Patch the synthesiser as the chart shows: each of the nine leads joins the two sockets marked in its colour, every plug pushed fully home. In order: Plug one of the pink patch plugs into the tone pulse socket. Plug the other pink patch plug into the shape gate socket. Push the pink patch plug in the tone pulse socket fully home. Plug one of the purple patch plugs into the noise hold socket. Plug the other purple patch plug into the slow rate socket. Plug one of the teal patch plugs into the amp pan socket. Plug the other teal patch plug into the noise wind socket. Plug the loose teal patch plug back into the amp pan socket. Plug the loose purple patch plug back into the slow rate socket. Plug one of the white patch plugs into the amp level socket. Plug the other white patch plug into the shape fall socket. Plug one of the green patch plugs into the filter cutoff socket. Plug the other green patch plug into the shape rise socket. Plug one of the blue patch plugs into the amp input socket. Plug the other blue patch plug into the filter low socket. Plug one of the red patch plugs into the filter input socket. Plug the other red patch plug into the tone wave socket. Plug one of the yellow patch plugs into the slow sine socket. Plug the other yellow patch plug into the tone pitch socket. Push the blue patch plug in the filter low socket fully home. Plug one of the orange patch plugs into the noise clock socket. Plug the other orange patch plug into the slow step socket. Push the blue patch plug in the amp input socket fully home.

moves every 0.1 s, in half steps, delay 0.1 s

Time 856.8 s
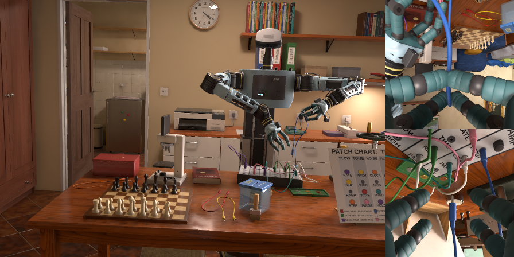C509 R617589722548576457568500574035t518475631i519526631m481529631r481474631e524513753 L639551718417550477527500404000t519504609i519493610m481494629r481507629e731510790

R545494462m500495500
R540496463t500503499i500495499m500496499r500505499
R533496470t500509497i500486496m500487496r500515496
R526498478t500501500i500500501m500498500r500501500
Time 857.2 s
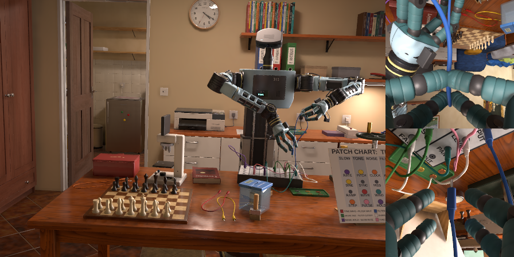C509 R626589716547577457568500574028t518478631i519522631m481524631r481478631e532512750 L639551718417550477527500404000t519504609i519493610m481494629r481507629e731510790

Rt500498501i500503501r500497501
hold
R500498500
hold
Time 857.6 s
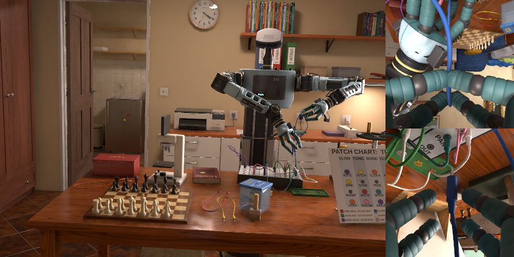C509 R629589712547577457568500574025t518479631i519520631m481521631r481480631e536512749 L639551718417550477527500404000t519504609i519493610m481494629r481507629e731510790

Ri500501500r500499500
hold
hold
hold
R496500502
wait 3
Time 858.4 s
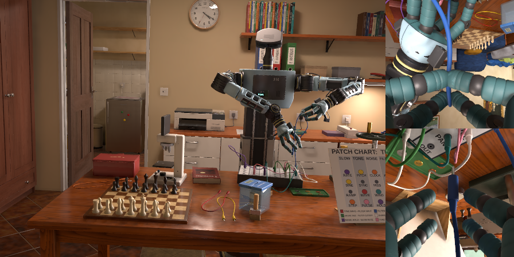C509 R629589712547577457568500574027t518478631i519522631m481522631r481478631e536512749 L639551718417550477527500404000t519504609i519493610m481494629r481507629e731510791

R496498507
R497498510
hold
hold
hold
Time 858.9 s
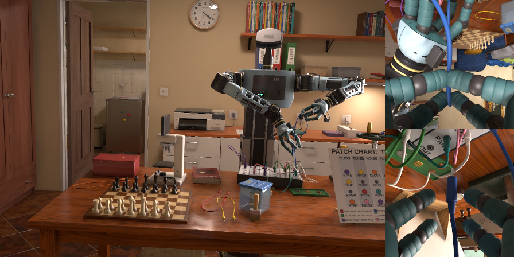C509 R629589713547577457568500574027t518478631i519522631m481522631r481478631e535512749 L639551718417550477527500404000t519504609i519493610m481494629r481507629e731510791

hold
R500500503t500505500i500495500m500495500r500506500
hold
Rt500505500i500495500m500495500r500506500
Rt500505500i500495500m500495500r500506500
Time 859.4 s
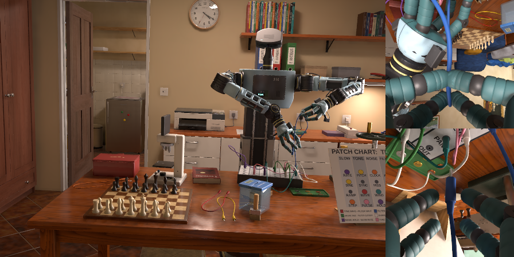C509 R629589713547577457568500574019t518483631i519518631m481518631r481482631e536512749 L639551718417550477527500404000t519504609i519493610m481494629r481507629e731510790

Rt500505500i500495500m500495500r500506500
Rt500505500i500495500m500495500r500506500
Rt500505500i500495500m500495500r500506500
Rt500505500i500495500m500495500r500506500
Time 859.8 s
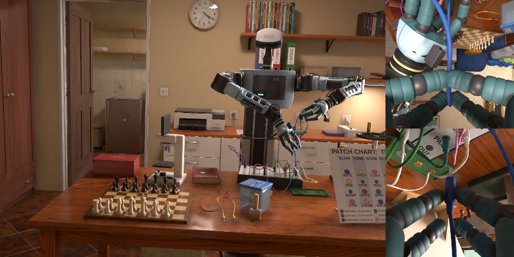C509 R629589713547577457568500574009t518488631i519513631m481512631r481489631e536512749 L639551718417550477527500404000t519504609i519493610m481494629r481507629e731510791

Rt500500499i500500499m500495500r500506500
Rt500499499i500500499m500495500
R497498503t500502499i500497499m500497500r500501499
R495498503500504500500t500508498i500488496m500492496r500509495 L495500503
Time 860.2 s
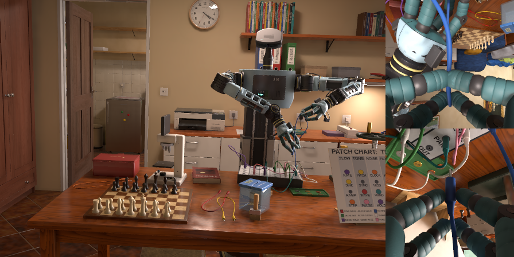C509 R629589713547577457568500574009t518488631i519514631m481508632r481494632e536512749 L639551718417550477527500404000t519504609i519493610m481494629r481507629e731510791

R483498502500514500500t500514495i500480492m500483491r500518490 L485504503
R472498500498526499500t500517492i500474487m500478487r500523486 L475508502
R462500499497536500500m500479487 L465512502
R454500499497542500500 L457514501
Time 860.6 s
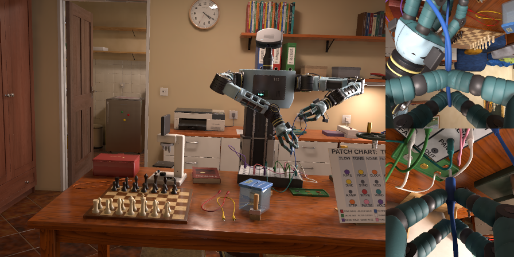C509 R626589713543577453574500567004t518491631i519511631m481506631r481496630e534513750 L637552718417550477527500404000t519504609i519493610m481494629r481507629e730510789

R450498498497544500500e492512504 L455516502
R450498498497546500500 L455516502
R450498498497546500500 L456516500
R451500496497548500500 L457514501
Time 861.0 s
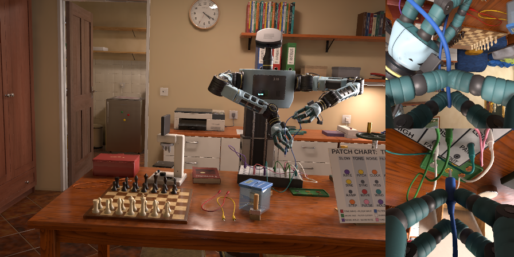C509 R618589712530576442589501546004t518491631i519511631m481506630r481496630e532515751 L629555718417550477527500404000t519504609i519493610m481494629r481507629e728510785

R453500497497548500500 L457514501
R453504497497546503500 L457516501
R460518498497538503500 L460524501
R470538499499528502500 L469534500
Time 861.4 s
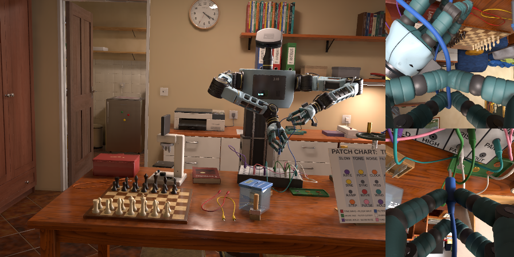C509 R610589711513575436598502521004t518491631i519511631m481506630r481496630e532518751 L622558717417550477527500404000t519504609i519493610m481494629r481507629e724510780

R482562500499518502500e517536501 L477544499
R490578502e522540502 L486552499
R497580503e523540503 L491556498
R499574504e519538505 L494554501
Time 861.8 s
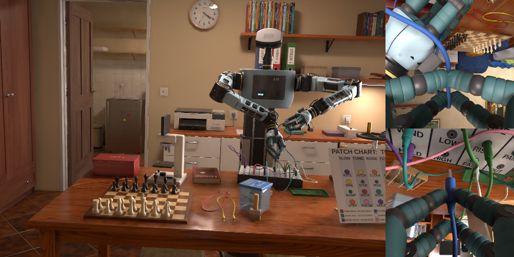C509 R606600711505575434599502511004t518491631i519511631m481506630r481496630e535524751 L619565717417550477527500404000t519504609i519493610m481494629r481507629e721513776

R499556507 L497544500
R498540506 L497534503
R498520506
hold
